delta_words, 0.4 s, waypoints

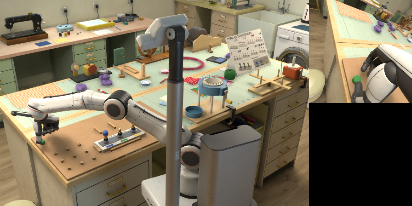R -577 1001 1579, -12 99 1, 4 0 100, 21, tips 24 37 155, 24 96 156, 9 62 105, -14 57 94, -30 56 84. Base. Camera 1042, 0 45 89, 100 0 0

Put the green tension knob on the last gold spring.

R down 28 close 1t499500500i500500499m500500500r500500499l500500500 B500500500
